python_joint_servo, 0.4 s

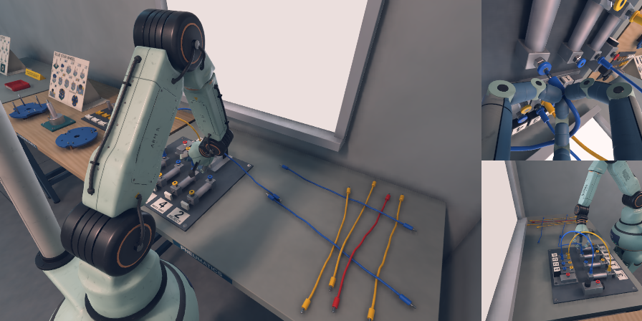R joints -9 30 124 91 40 -154, 420 240 95, 16 69 -70, 11 70 71, 7, tips 0 -9 127, 8 8 133, -12 7 134. Torso joints 304. Base. Camera -120 -369 693, 65 46 -60, 57 -82 -1
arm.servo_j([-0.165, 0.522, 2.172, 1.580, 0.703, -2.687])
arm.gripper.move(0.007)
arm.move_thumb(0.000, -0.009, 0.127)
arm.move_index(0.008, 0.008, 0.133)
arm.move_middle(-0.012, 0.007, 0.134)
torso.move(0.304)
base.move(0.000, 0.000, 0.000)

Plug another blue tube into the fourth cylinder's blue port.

arm.servo_j([-0.179, 0.520, 2.202, 1.639, 0.670, -2.759])
arm.gripper.move(0.000)
arm.move_thumb(0.000, -0.008, 0.128)
arm.move_index(-0.002, -0.001, 0.124)
arm.move_middle(0.002, -0.002, 0.123)
